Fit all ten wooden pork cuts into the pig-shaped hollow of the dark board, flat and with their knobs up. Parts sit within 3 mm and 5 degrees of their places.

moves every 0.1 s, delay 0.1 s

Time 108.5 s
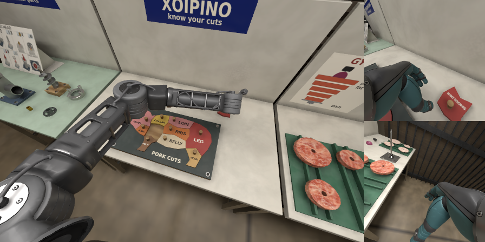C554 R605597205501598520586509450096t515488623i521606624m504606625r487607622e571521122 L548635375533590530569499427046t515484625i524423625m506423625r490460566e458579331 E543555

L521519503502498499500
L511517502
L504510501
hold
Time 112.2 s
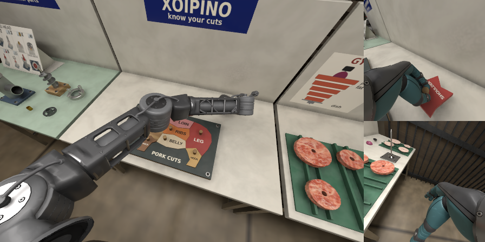C554 R604597205501598520586509450096t515488623i521606624m504606625r487607622e571521122 L562642380533589533571500429009t515467624i524443626m506442625r490458556e478583321 E543555

L500499500
L497491500500503500500
L493482499500506500500
L485479498500512500500
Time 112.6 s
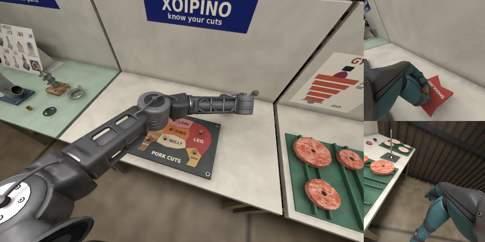C554 R605597205501598520586509450096t515488623i521606624m504606625r487607622e571521122 L561639380534589532569500427009t515466624i524443626m506442625r490457556e477583322 E543555

L478481496500518500500e449487526
L472483494500523500500e440484526
L469485493499525500500e435488520
L468488493499527500500e435492514
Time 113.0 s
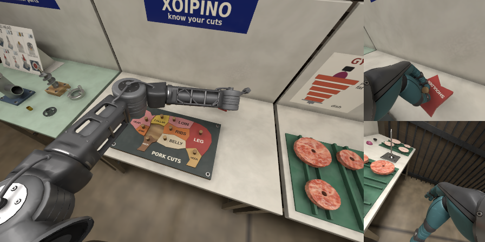C554 R604597205501598520586510450096t515488623i521606624m504606625r487607622e571521122 L550631377542589520542500409009t515466624i524444626m506442625r490457556e451576334 E543555

L469489493499527500500e437492508
L469492492500527500500e440493503
L469491492500527500500e443492499
L469493493499527500500e446494495
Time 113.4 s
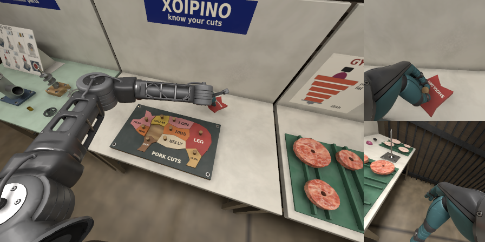C554 R604598205501598520586510450096t515488623i521606624m504606625r487607622e571521122 L539628374546589504509500400008t515466624i524444625m506442625r490457556e432575335 E543555

L470495493499527500500e451495492
L470496493499527500500e456493490
L470497493499527500500
L470497494500527500500
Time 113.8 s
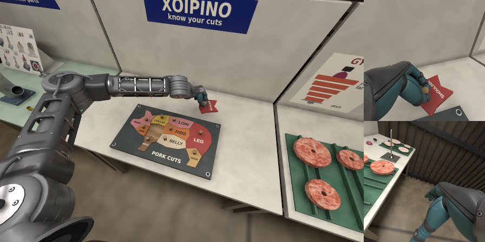C554 R605597205501598520586509450096t515488623i521606624m504606625r487607622e571521122 L526626370544589486470499405008t515466624i524444625m506442625r490457556e411572332 E543555

L470497494500527500500
L471498493500527500500
L471498493500527500500
L471500493500528500500
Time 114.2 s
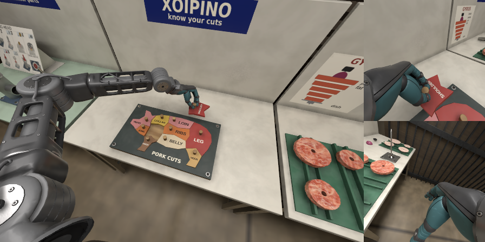C554 R604597205501598520586509450096t515488623i521606624m504606625r487607622e571521122 L513625366535589470436499423008t515466624i524444625m506442625r490457556e398570327 E543555

L471501492499528500500
L471501492499528500500
L472501491500528500500
L472502491500528500500
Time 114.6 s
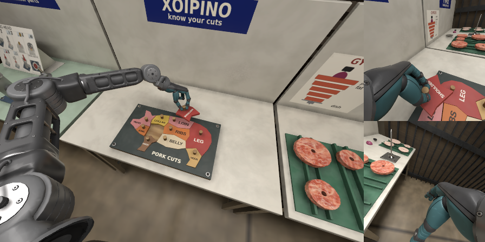C554 R604597205501598520586509450096t515488623i521606624m504606625r487607622e571521122 L500625363521589459412499453008t515466624i524444625m506442625r490457556e393571325 E543555

L472503491500527500500
L471505491499527500500
L471506491499527500500
L472508491500528500500
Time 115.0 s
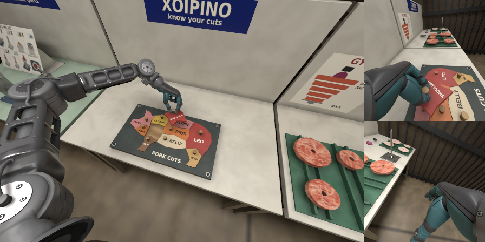C554 R604597205501598520586509450096t515488623i521606624m504606625r487607622e571521122 L487627359504588453400499491008t515466624i524444625m506442625r490457556e393572325 E543555

L472509491500528500500
L472512490500527501500e507499504
L472515490500526501500
L475516492500524501500
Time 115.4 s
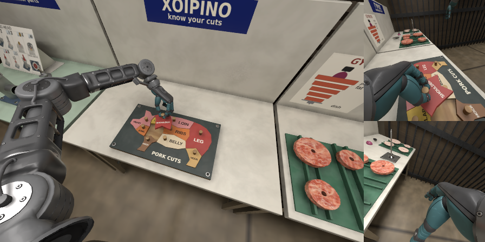C554 R604597205501598520586509450096t515488623i521606624m504606625r487607622e571521122 L475631355486589456404499530008t515466624i524444625m506442625r490457556e395573326 E543555

L479519493500520501500
L485521495500515500500
L489521496500510500500
L494516498500506501500
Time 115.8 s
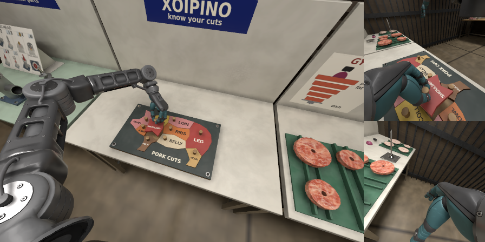C554 R604597205501598520586509450096t515488623i521606624m504606625r487607622e571521122 L466639352475589461416499554008t515466624i524444625m506442625r490457556e398574327 E543555

L497511499
L500506500
hold
hold
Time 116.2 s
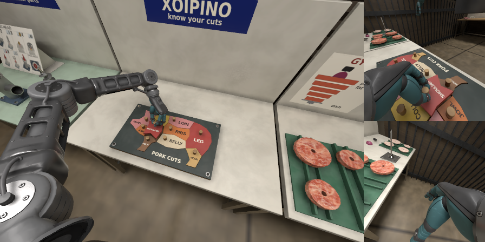C554 R604597205501598520586509450096t515488623i521606624m504606625r487607622e571521122 L465643352472588462418499557008t515466624i524444625m506442625r490457556e399576328 E543555

hold
L500501499502501498500t501488496m500506497
L501502497503502497500
L501502496504503497500
L501502497504503497500
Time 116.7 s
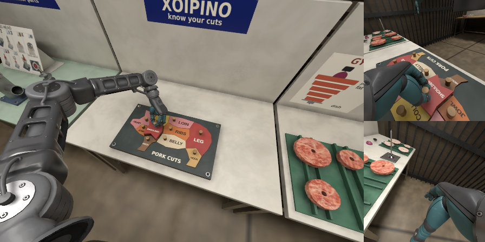C554 R604597205501598520586509450096t515488623i521606624m504606625r487607622e571521122 L465644351474590465419499558008t515467624i524444625m507442625r490457556e398576327 E543555

hold
hold
hold
L500501500
L500502500501499500500
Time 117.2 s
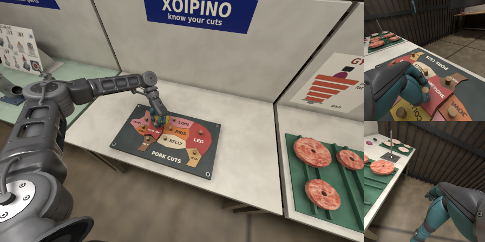C554 R604597205501598520586509450096t515488623i521606624m504606625r487607622e571521122 L466644351475592469420499560008t515467624i524444625m507442625r490457556e397576327 E543555

L500505500
L500507500
L500508500
L500506500
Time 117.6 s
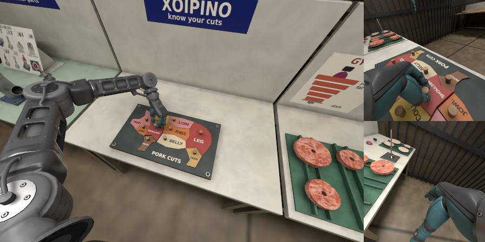C554 R604597205501598520586509450096t515488623i521606624m504606625r487607622e571521122 L466647351476592469419498559008t515467624i524444625m507442625r490457556e397576326 E543555

L500503500
L500501500
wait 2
Lt500494498i499503499m500503498
Lt500499500i500500501m500501500
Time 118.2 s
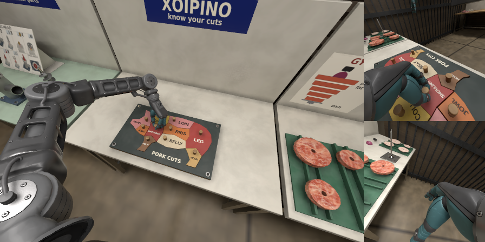C554 R604597205501598520586509450096t515488623i521606624m504606625r487607622e571521122 L466648351476592469419499559009t515467624i524444625m507442625r490457556e397576327 E543555

L500499500t500502500i500498500m500498500
L500497500t500504500i500496500m500496500
L499491500t500510500i500486500m500489500r500501502
L497483501500499500500t500519499i499478499m500481500r500501505
L491473502500496500500t500513500i499484499m500485500r500502508
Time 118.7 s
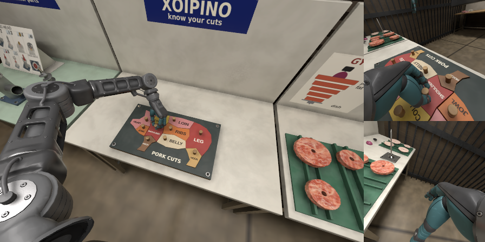C554 R605597205501598520586509450096t515488623i521606624m504606625r487607622e571521122 L465646351476592469420499559018t515471624i525438626m507437625r490458556e397576326 E543555

L483465503501493500500t500507500r500502506
L471460505501489500500i500499500r500501505
L462457507500485500500
L455457508499482500500r500500502
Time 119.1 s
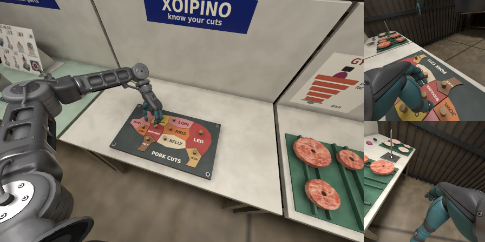C554 R605597205501598520586509450096t515488623i521606624m504606625r487607622e571521122 L459633352479592468414498551047t515484624i524423625m507423625r490460564e388572321 E543555

L454461508499481499500
L457467507500483500500
L462474506500485500500
L470481505499488500500e483499482
